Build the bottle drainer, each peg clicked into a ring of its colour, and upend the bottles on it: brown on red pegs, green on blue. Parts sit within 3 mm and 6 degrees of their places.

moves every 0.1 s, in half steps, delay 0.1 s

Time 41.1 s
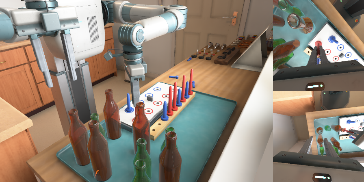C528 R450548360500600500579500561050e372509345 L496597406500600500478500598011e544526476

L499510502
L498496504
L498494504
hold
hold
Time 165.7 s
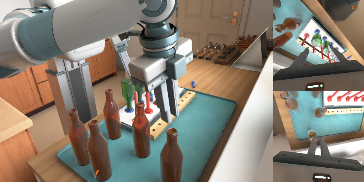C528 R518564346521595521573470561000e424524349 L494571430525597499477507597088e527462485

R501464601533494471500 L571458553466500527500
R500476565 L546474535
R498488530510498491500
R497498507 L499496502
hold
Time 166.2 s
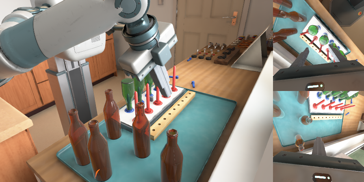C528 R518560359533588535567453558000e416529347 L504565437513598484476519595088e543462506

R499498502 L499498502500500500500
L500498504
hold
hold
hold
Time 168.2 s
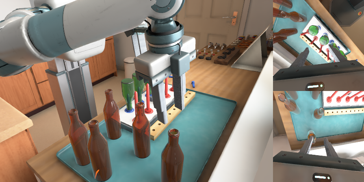C528 R519567342509599510577487562050e432520352 L504565436513598484476519595088e543462506

R500512461479504519500
R500506476
R499502488491502505500
hold
hold
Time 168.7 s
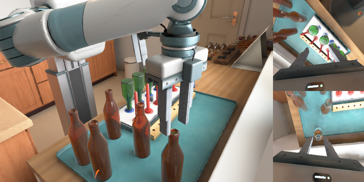C528 R519569336500600500579500561050e437518354 L503565436513598484476519595088e543462506

hold
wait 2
R498522504
R498544504
R498562504501498503500
R499560502
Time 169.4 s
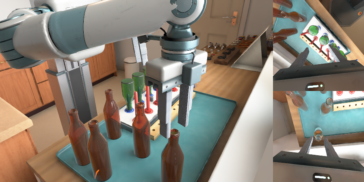C528 R519574336500600500579500561050e437522354 L503565436513598484476519595088e543462507

R500540504
R500522504
hold
hold
hold
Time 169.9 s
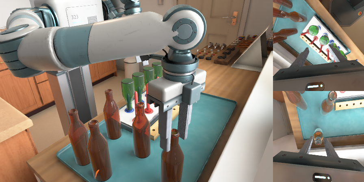C528 R519581336499600500579500562050e437524354 L503565436513598484476519595088e543462507

hold
R498498504500500500460
R498498504500500500460
R498498504500500500465
hold
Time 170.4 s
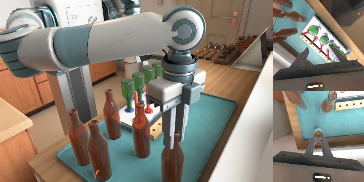C528 R519581336499600501579500562026e437524354 L503565436513598484476519595088e543462506

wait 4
R498468504 L506494507494500504500
R498434504 L515488511487500510500
R499394506501500498500 L526478520478500516500
R501374518502500495500 L535470529473500521500
R501386542511498485500 L541466531468500523500
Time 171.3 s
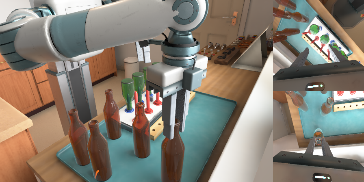C528 R519568336500600501579499562026e438517354 L507562438506596474474527593088e550465520

R500412570521496477500 L544464530466500527500
R497444586530494472500 L544464528465500526500e554570657
R497460592533494469500 L543462527465500526500e543576656
R497470597536494468500 L544462528465500526500e530580651
R496470599536494468500 L544462530466500529500e522588645
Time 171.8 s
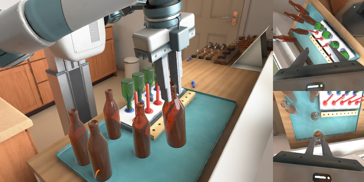C528 R519554353519596520574472562026e427519350 L517555444488586450467544584088e561479553

R493472600536494468500 L545460531466500529500
R494470598534494467500 L545458531464500528500
R494470598534494467500 L545458531465500526500
R495468596535494465500 L545458531465500526500
R494468598537494466500 L545458531465500526500
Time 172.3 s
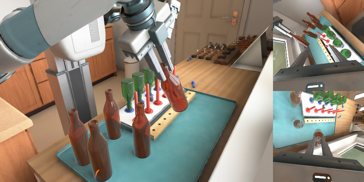C528 R519549374539581544560442554026e415529346 L527546451472566430457556571088e561499582

R495468596537494466500 L547456532465500526500
R495468596536494468500 L547456532465500526500
R494466593534494467500 L547456532465500526500
R491466594534494467500 L545458531466500527500
R490464592534492467500 L542460529468500523500
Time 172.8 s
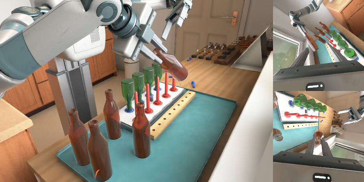C528 R518542394554556563541417538025e406543346 L537537458462540416445563555088e555515599

R490464592535492465500 L533466523474500519500
R490464592535492465500 L523474517481500513500
R488464591534494467500 L513484510488500508500
R487464590534494467500e491576526
R486464586533494469500
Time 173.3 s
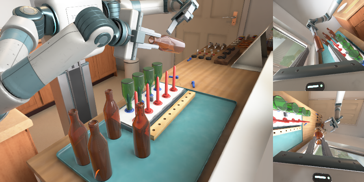C528 R516535414560524576517403517025e401558350 L543533461459524412439564546088e552521604

R487466579531494470500
R490472563526494476500
R491480544519496482500
R496488524
R494494513
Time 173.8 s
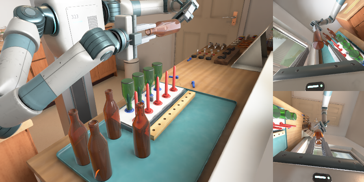C528 R514530426560501580501400501025e402571356 L543532461459524412439564546088e552521604

R496494505503500497500
hold
hold
hold
hold
hold
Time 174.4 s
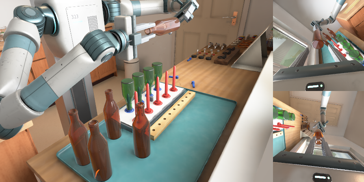C528 R514530427560500580501400500025e402571356 L543532461459524412439564546088e552521604

hold
R496498498 L496498498
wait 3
R496496500502500496500 L496498500
hold
L495498498
L485496485
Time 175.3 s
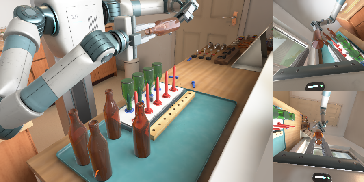C528 R514530426560500580500400500025e401572356 L543533461459524412439564546088e553521604

L472496470500502500500
Re503508503 L458496456e525488458
L453496449
L455494448
L460494456
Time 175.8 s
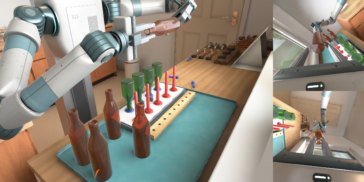C528 R514530426560500580500400500025e402572356 L537532453458524412439564547088e557519596

R497496501 L474496474
L486498487
L495498498
L497496501500502500500
hold
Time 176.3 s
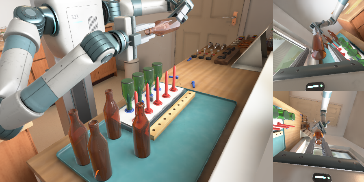C528 R514530426560500580500400500025e402572356 L533532449458524412439564547088e559518593

L497498501500500500460
L497500501500500500460
L497500501500500500460
L497498501501500498490
L497498501501500498490
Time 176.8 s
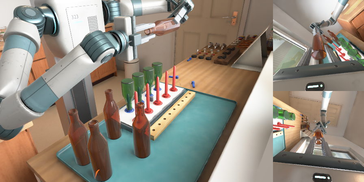C528 R514530426560500580500400500025e402572356 L533532449457524413439564547057e559518593

L497498501501500498490
hold
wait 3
R497498501500500500524
hold
hold
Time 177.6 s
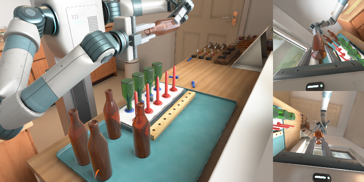C528 R514530426560500580500400500048e402572356 L533532449457524413440564547057e559518593

hold
R486498487 L499496506
R468498464 L508496517
R456508450495500507500 L513498521503500499500
R454522456484502517500 L510500517507500494500
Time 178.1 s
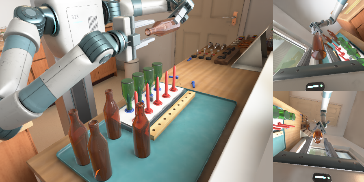C528 R512530423560500580500400500049e397572356 L534532450458525413440564548057e558518594

R460534467474504526500e453426464 L503504512516500488500
R463540475468506532500 L504508511524500480500
R465544476466506533500 L505510513533500475500
R463544475466506533500 L506512516536500472500
R463544475466506533500 L508512517537498470500e502426470
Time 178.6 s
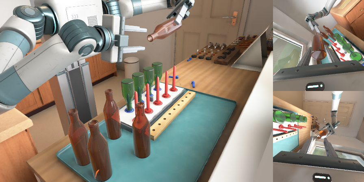C528 R504538416560527576520404519049e388556349 L536534453461544419448563558057e558508592

R462542472466506533500 L509512519537498470500e501428468
R461542474466506533500 L511510520537498470500e501428463
R461540474466506533500 L511510520537500470500e501430452
R461540474466506533500 L511510520537500470500
R460540472466506533500 L510508522537500470500
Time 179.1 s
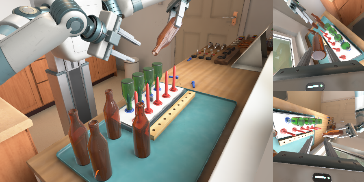C528 R496547410552558562543419540049e387543345 L538537457475572435461554575057e558492585

R460540472466506533500 L510508522539500471500
R458540471466506533500 L510506522539500471500
R458538471466506533500 L510506522539500471500
R458538471466506533500 L510506522537500470500e488430433
R458536471465506535500 L512504523537500470500
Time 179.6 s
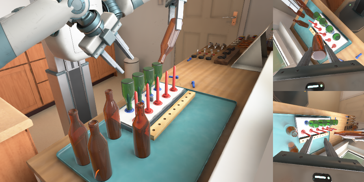C528 R488556403537583542562444555049e392534344 L541540461493591460471537588057e557478572

R457536473465506535500 L511504525537500470500
R456534472466506533500 L513502525537500470500
R456534470466506533500 L511502525537500470500
R458532471467506531500 L512500523537500470500e475442417
R459530473467506531500e545470502 L510500522536500472500
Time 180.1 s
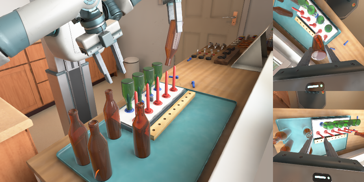C528 R479564397516597518575476562049e401529344 L544541466514598487477516596057e553465556

R464524478471504527500e534464502 L509498519531500474500e475456428
R472516483479504519500e523464502 L506498516523500482500e483470444
R482508490488502512500e511468500 L504494511514500489500
Re506480501 L500498509507500494500
R496502500497500503500
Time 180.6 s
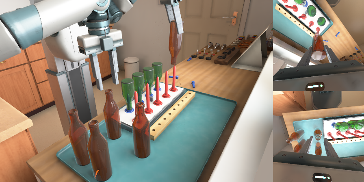C528 R473569392501600501579499562049e405522344 L546541469529596506478501598057e549458545

hold
hold
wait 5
R501498503 L499496502
hold
hold
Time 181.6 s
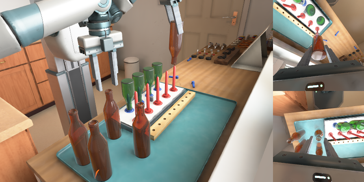C528 R473569392500600500579500562049e406521344 L546541470529595506478500598057e549458545

L498496504
hold
hold
R498510504 L498518504501500498500
R498522504e498508499 L500542504502500495500
R499532502 L500578504e521530468
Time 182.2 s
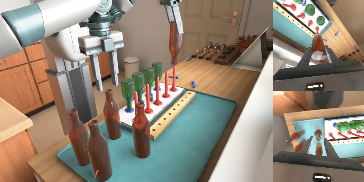C528 R473571393500600500579500562049e406522344 L546544470530595507478500598057e549459544

R500534500 L501602503e528542462
R501532503 L499618502e534552458
R500534504 L497622501e535558456
R498532504 L497604503e529556463
R498530504 L497584503e523548468
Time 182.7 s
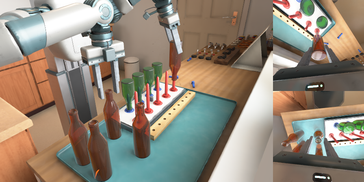C528 R473579392500600500579500562049e405525344 L546568470532595507478500598057e555469536

L497558503e516536479
R499508502 L497538503
L499518502
hold
hold
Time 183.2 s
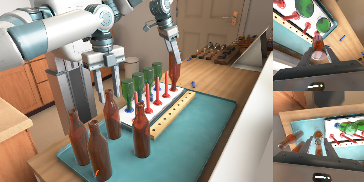C528 R473581393500600500579500562049e405527344 L546576470532594507478500598057e557473533

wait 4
R501498503
hold
hold
hold
R499498502500500500460 L498506504500500500519
R499498502500500500460
R499498502500500500462
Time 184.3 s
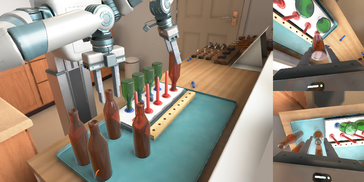C528 R473581393500600500579500562026e405527344 L546577470532595508478500598074e557474533

hold
hold
L499496502
hold
hold
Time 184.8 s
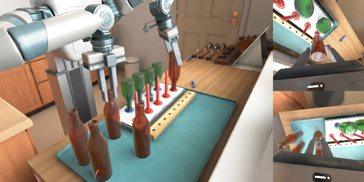C528 R473581393500600500579500562026e405527344 L546577470532595508478500598076e557474533

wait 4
L499500502
hold
hold
R499466502 L499472502497500501500
R499432502 L499442502494500504512
R499392502 L498418499487500510500
R500370504501500498500e505408502 L495414498479500517500e496482588
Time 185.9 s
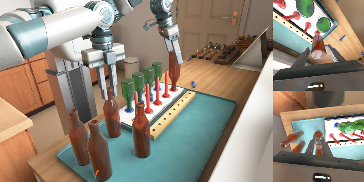C528 R473575392500600500579500562026e406522344 L546572470531595506478501598088e557471538

R507360510504500495500e500404504 L495422496472500523500e501498601
R516358514511498490500e495414507 L496432494467500525500
R527362523520496480500 L494444493467500525500
R536368527527496473500 L492452492467500525500
R541384531532494468500 L493456490467500525500
